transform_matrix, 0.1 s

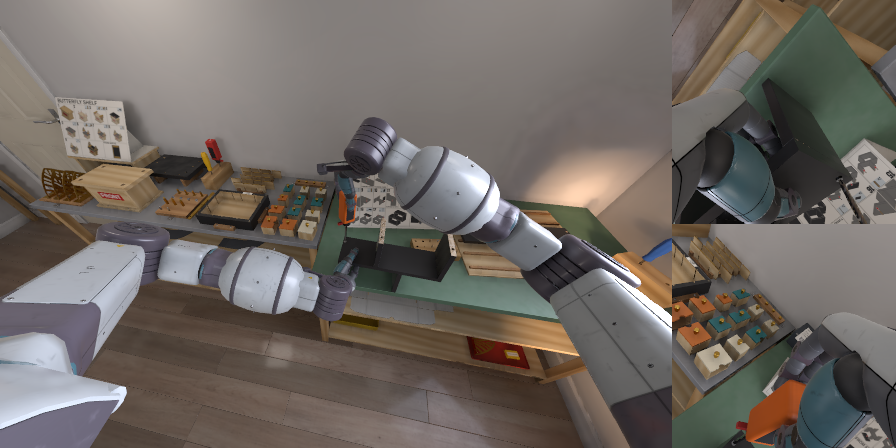R 657 76 329, 1 -1 -100, 94 35 1, 35, tips 11 29 152, 31 81 153, 7 87 155. L 605 30 125, 96 -27 0, 0 0 100, 18, tips 22 -38 154, 30 -78 155, 6 -75 155. Base. Camera 129 13 754, 70 12 -71, 17 -99 0
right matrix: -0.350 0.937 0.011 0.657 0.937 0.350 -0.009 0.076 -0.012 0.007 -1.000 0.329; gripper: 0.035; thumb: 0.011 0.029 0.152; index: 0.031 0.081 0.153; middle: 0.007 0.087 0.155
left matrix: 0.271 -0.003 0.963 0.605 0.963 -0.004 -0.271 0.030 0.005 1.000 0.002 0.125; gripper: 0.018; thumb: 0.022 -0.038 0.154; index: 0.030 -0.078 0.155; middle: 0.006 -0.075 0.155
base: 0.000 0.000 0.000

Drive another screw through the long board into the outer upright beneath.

right matrix: -0.335 0.942 -0.002 0.657 0.942 0.335 -0.015 0.074 -0.013 -0.007 -1.000 0.313; gripper: 0.020; thumb: 0.025 0.069 0.139; index: 0.030 0.058 0.146; middle: 0.007 0.069 0.149
left matrix: 0.271 -0.001 0.963 0.607 0.963 -0.004 -0.271 0.030 0.004 1.000 0.000 0.124; gripper: 0.008; thumb: 0.022 -0.042 0.154; index: 0.030 -0.072 0.155; middle: 0.006 -0.069 0.155
